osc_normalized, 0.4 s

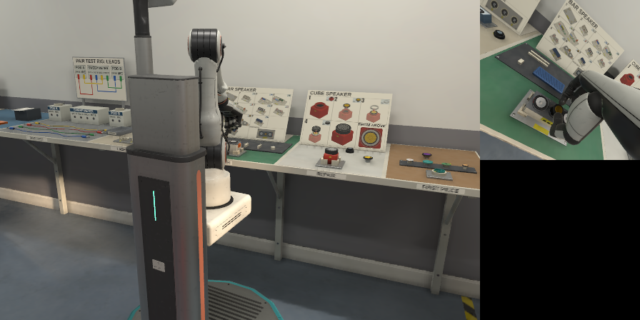R 507 194 75, 4 0 -100, 99 10 4, 13, tips 24 41 155, 25 86 157, 9 64 89, -14 61 80, -31 60 73. Base. Camera -1022 -698 493, 85 45 -29, 47 -88 0

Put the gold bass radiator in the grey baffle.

[0.006, 0.011, -0.061, 0.000, 0.000, 0.000, 0.88, 0.000, -0.006, 0.000, 0.000, 0.000, 0.000, 0.000, -0.006, 0.033, 0.002, -0.015, 0.034, 0.002, -0.011, 0.027, 0.000, 0.000, 0.000]
